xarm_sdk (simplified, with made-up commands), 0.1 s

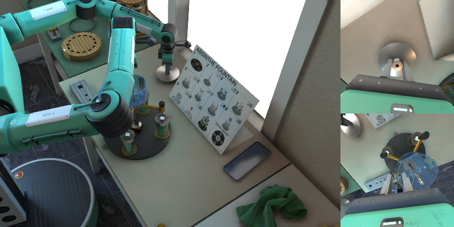R 541 -60 286, 0 0 -100, 0 -100 0, 28. L 776 165 49, 0 0 -100, -39 -92 0, 28. Base. Camera 361 -1007 1174, 23 61 -76, 94 -33 1
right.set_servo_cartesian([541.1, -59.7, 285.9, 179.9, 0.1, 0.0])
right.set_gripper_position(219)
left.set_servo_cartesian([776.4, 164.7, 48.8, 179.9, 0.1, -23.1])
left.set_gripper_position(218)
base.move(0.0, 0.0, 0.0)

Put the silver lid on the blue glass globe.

right.set_servo_cartesian([539.8, -65.7, 320.6, 179.9, 0.2, -0.5])
left.set_servo_cartesian([763.0, 154.7, 80.9, 179.8, 0.1, -23.1])
left.set_gripper_position(154)
base.move(0.0, -0.1, 0.0)
